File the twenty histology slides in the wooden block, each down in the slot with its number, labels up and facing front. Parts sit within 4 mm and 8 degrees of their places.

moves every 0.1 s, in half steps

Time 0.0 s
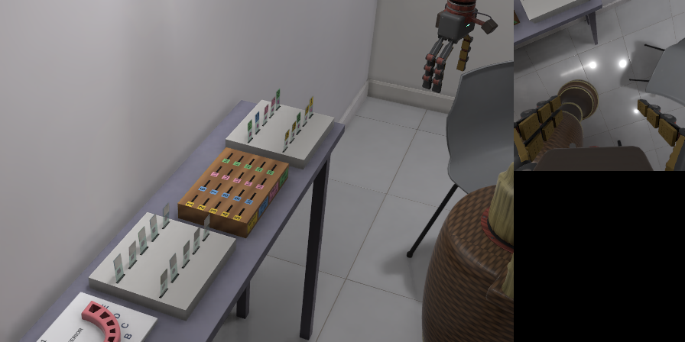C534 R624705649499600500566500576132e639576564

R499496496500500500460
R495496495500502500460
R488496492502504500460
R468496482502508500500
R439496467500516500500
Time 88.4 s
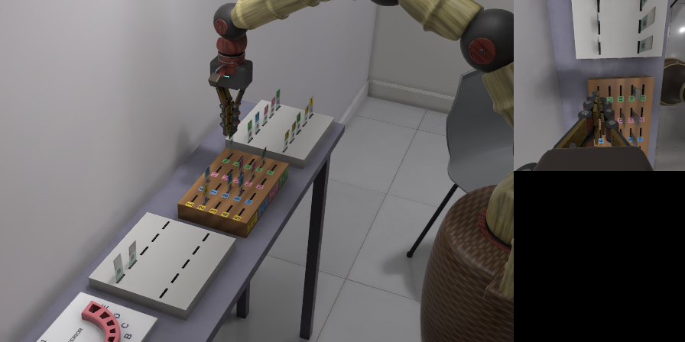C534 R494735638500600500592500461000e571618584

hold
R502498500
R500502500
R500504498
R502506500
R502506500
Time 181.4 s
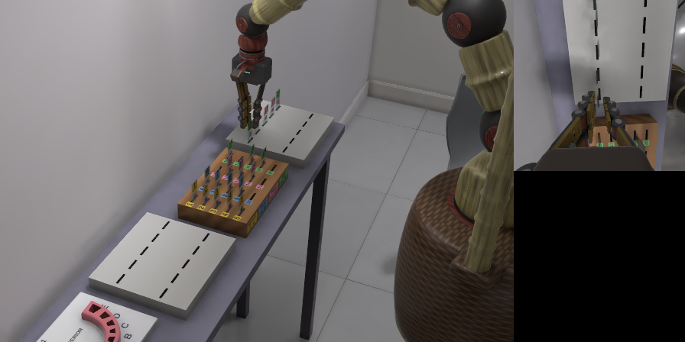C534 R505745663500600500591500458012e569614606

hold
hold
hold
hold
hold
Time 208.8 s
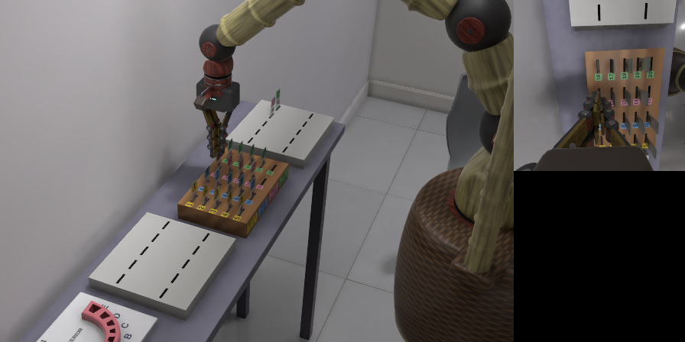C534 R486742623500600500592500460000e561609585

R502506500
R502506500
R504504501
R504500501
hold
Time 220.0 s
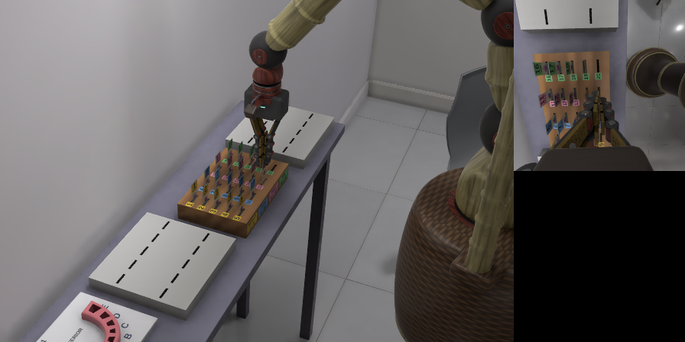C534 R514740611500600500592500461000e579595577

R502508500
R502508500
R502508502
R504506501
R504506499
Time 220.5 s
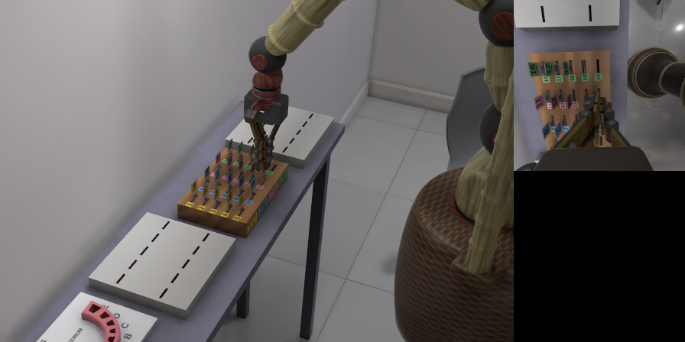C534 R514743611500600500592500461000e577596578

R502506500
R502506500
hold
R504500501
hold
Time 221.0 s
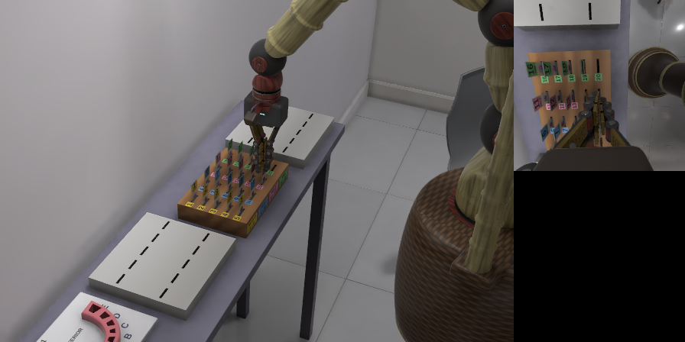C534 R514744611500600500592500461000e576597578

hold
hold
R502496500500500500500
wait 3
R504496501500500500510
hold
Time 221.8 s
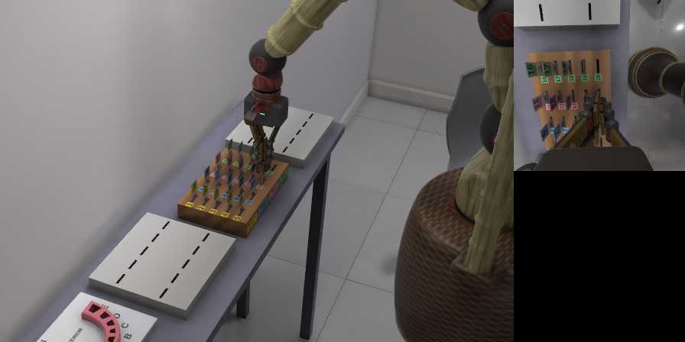C534 R514744611500600500592500461000e576597578

hold
R502498500
hold
hold
hold
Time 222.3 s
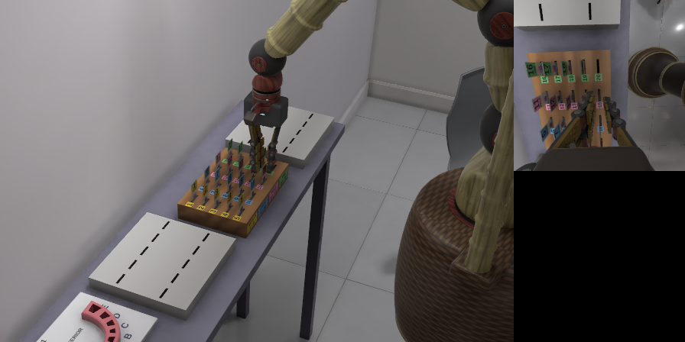C534 R514744611501600500592499461016e576597578

hold
R504492499
R504486499
R502472502
R503454504
R505446517
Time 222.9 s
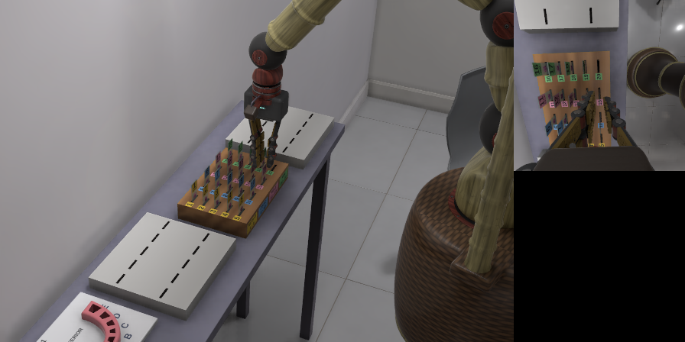C534 R514739612500600500592500461016e579594577

R508462541500502500500
R511480569
R512492597
R515498613
R516498617
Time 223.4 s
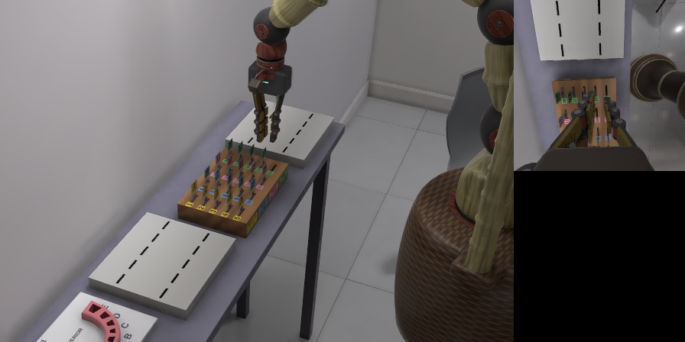C534 R516734632500600499592499460016e581596586

R516496617
R516496617
R516496617
R516498617
R516498617502502502500
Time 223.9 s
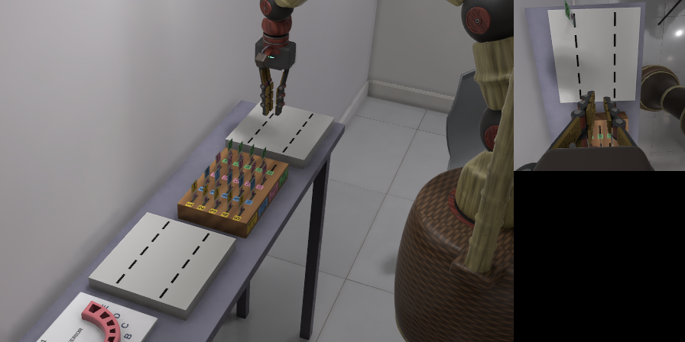C534 R520733664500600499592499460016e580604603

R516498617
R516496617
R516500617
R515506611
R512514595
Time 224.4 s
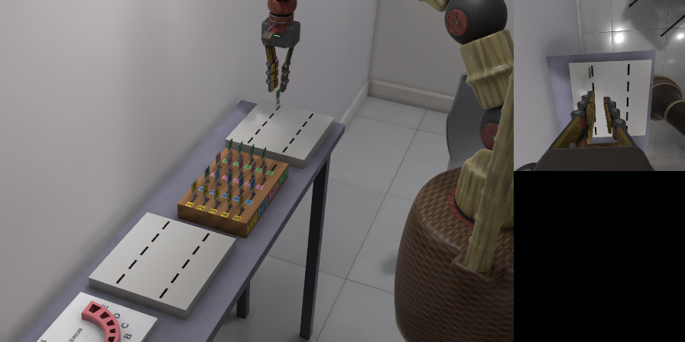C534 R524734697500600499591500459016e580618621

R509514570
R505510538502502500500
R501502514
hold
hold
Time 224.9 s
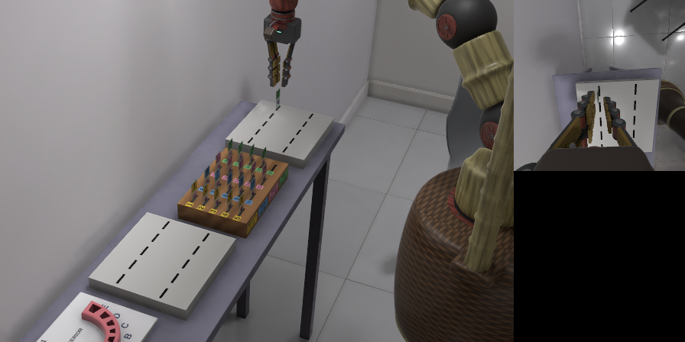C534 R525737708500600499591500459016e579625627

hold
hold
hold
hold
R499496496
hold
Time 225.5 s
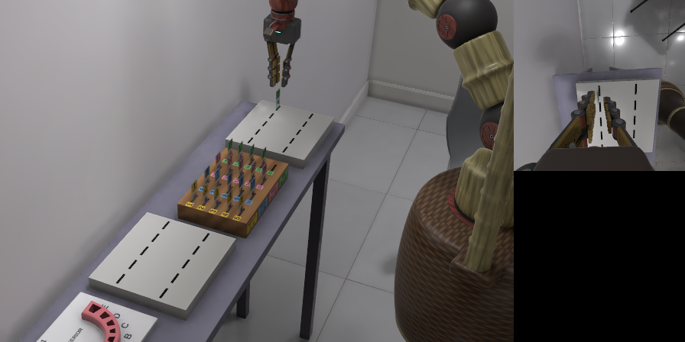C534 R525737707500600500591500459016e579625627

hold
hold
R501504496
R501514496
R499522496
R500526498
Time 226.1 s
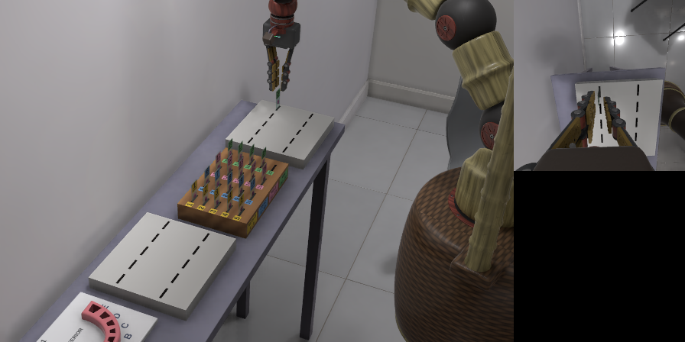C534 R525741707500600500591500459016e578627628

R501522496
R503514495
R502502498
hold
hold
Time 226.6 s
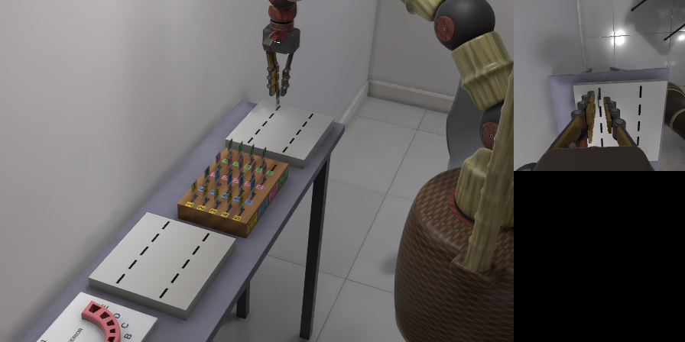C534 R525744707500600500591500459016e578629629

hold
R501498496502500500484
hold
hold
hold
hold
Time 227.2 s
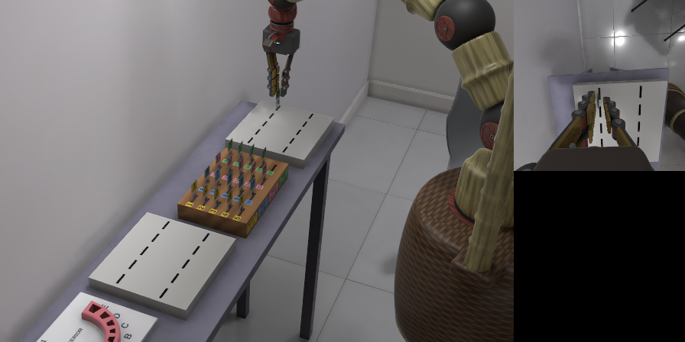C534 R525745707500600500591500459012e578628628

hold
hold
hold
hold
hold
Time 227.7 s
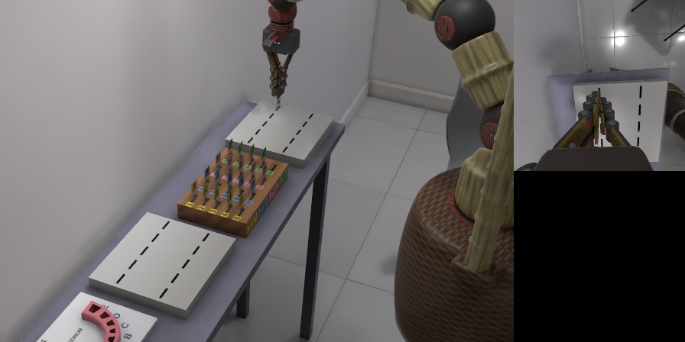C534 R525745707500600500591500459000e578628628

hold
hold
R502494498
R502486498
R500474498
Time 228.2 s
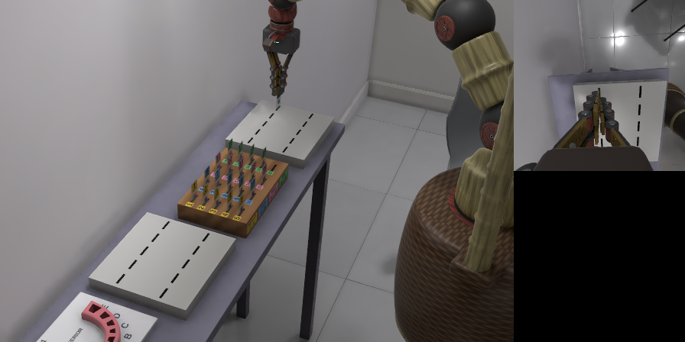C534 R525744707500600500591500459000e578628628

R500448498
R502426498
R502410498
R501410494
R499424482
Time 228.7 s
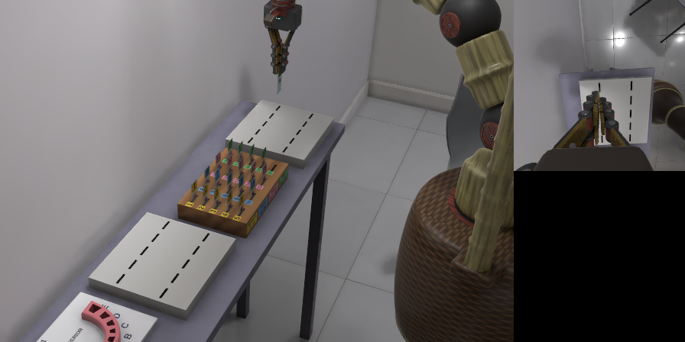C534 R525725707500600501591501459000e581619624

R499446462
R496470427
R495486397
R495494375500498500500
R495494365
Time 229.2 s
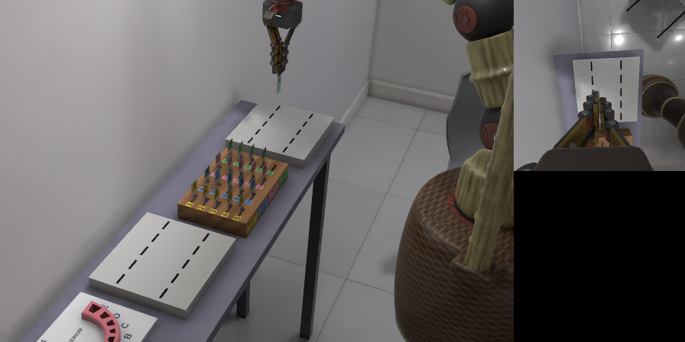C534 R524718686500600501591501459000e583604610

R495496365
R495498367
R495498367
R493496367496498499500
R494496369
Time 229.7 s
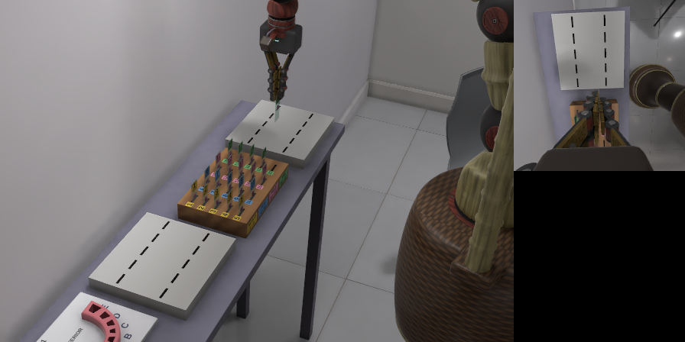C534 R522718649500600501592500460000e587591589

R495500377
R498510403498500500500
R500524433
R500542467
R502554489
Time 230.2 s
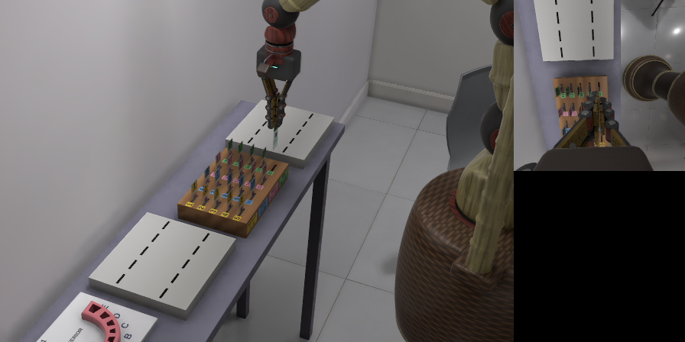C534 R520724626501600501592500460000e587589579

R502556500
R504548499
R504528499
R504512499
R504502499
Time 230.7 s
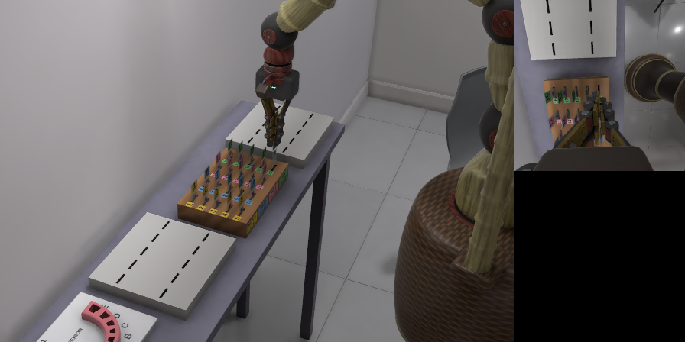C534 R520735626501600500592500460000e583594583

hold
hold
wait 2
R502496502
R505496503
hold
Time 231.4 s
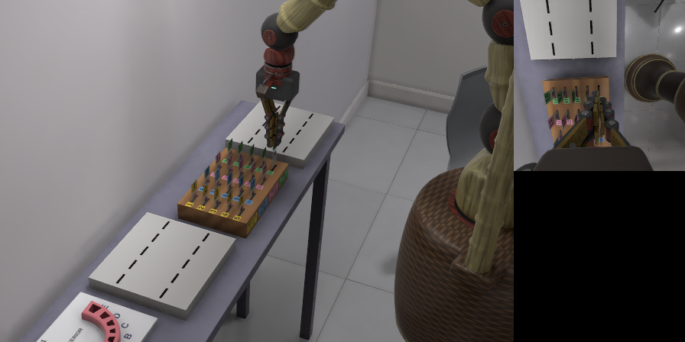C534 R521735626500600500592500460000e583594583

R504496501
hold
hold
R502498500
R500500500
R500504502
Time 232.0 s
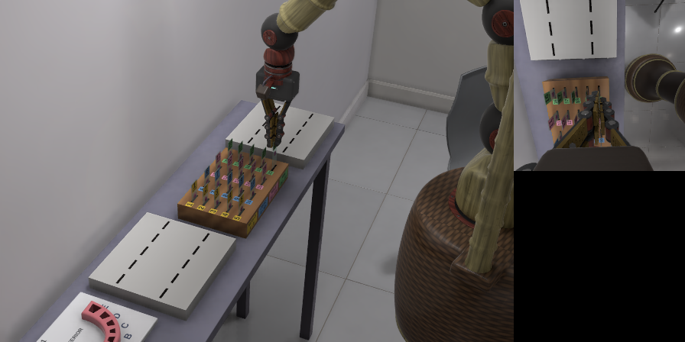C534 R520735626500600500592500460000e583594583

R502506502
R504508499
R504508499
R504508499
R502506500
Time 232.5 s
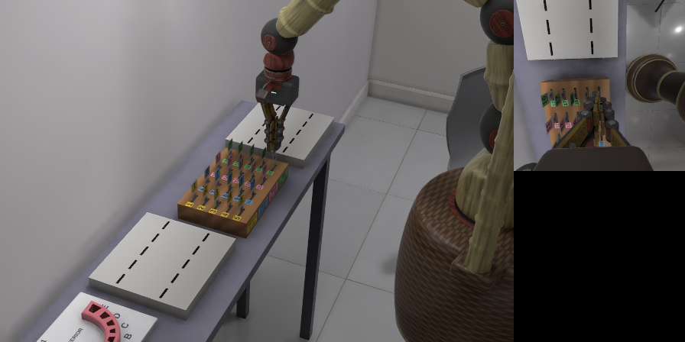C534 R520738627500600500592500460000e581595584

R502508500
R504508499
R504508501
R504508501
R502508500
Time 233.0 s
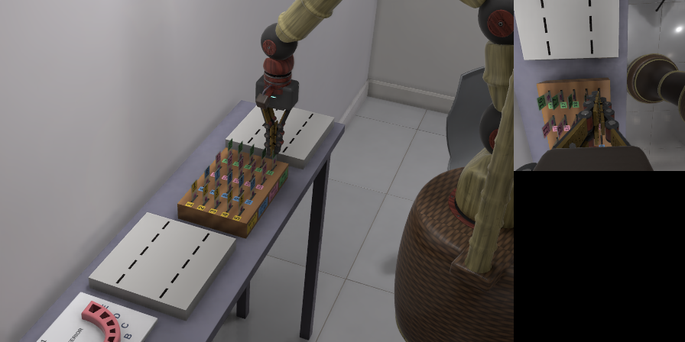C534 R520742627500600500592500460000e580597585

R502508500
R502506500
R504504499
R504502499
hold
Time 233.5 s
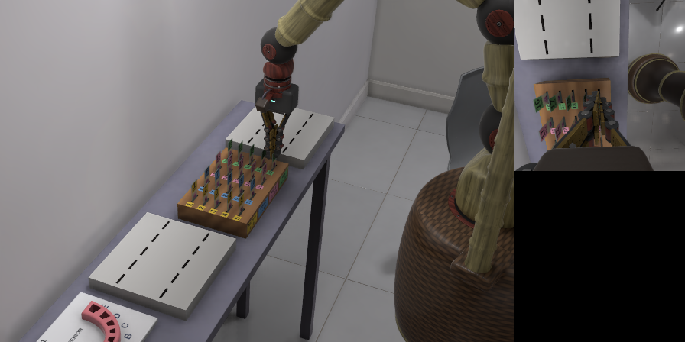C534 R520744626500600500592500460000e579598585

hold
R502496502
hold
R502496502500498502510
hold
R504496499500500500500
hold
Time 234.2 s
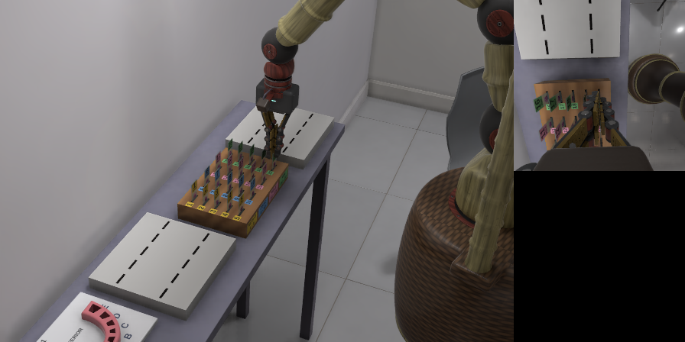C534 R521744627500600500592500461000e579598585

hold
hold
hold
hold
R502492500
R502484500
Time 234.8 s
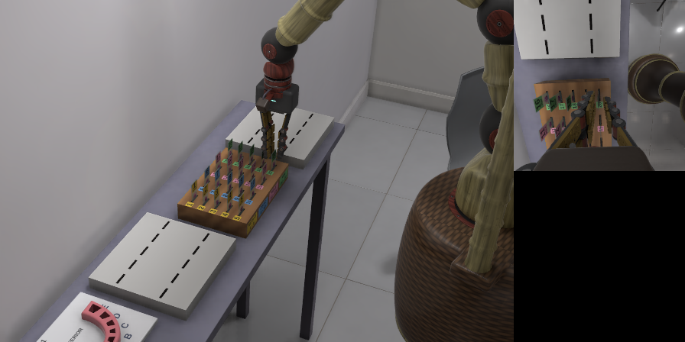C534 R520744627500600500592500461016e579598585

R504464497
R506436491
R513416473
R521408449
R527414428
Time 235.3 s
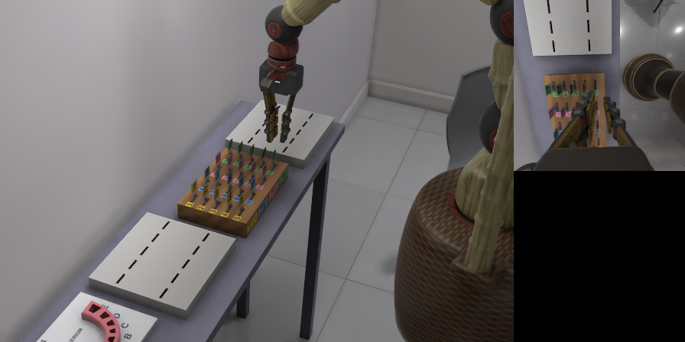C534 R522727621500600501592501461016e589588577

R530426413
R533448406
R535472404
R534492410
R530498421
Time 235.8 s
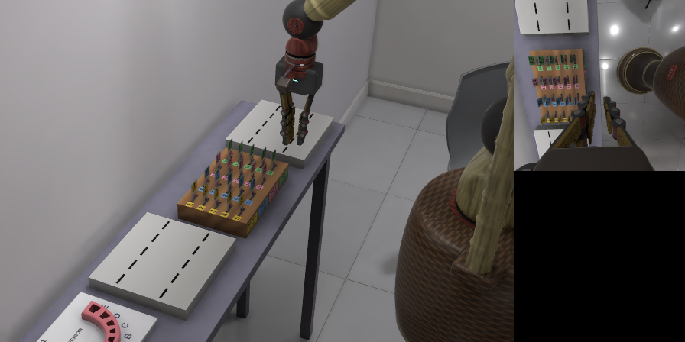C534 R531715596500600501592501461016e604579562

R522498443
R514498467
R508500486
R505500495
hold
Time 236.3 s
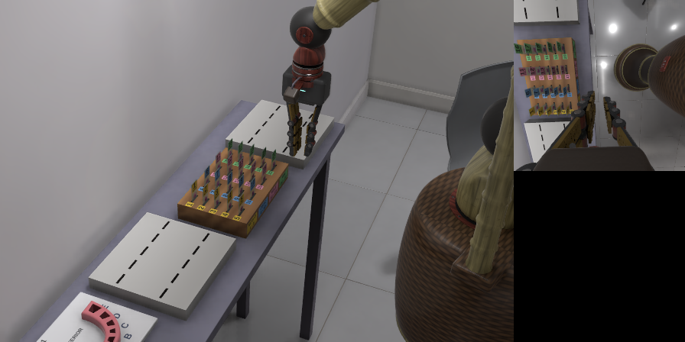C534 R534715587500600500592500461016e607578558

hold
hold
R504496499500500500540
R504492499500500500540
R502486502500500500540
R502482502500500500540
